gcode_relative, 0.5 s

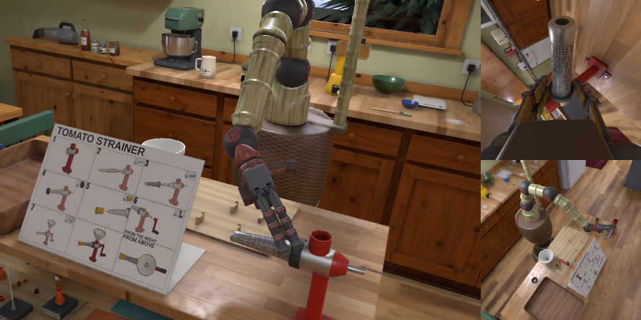R 822 236 163, 61 65 -46, -61 1 -79, 58. Base. Camera 1536 371 641, -87 -31 -39, -37 93 9

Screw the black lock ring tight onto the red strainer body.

G91 G1 X1.7 Y1.1 Z0.5 A0.4 B32.7 C0.3 S48.8
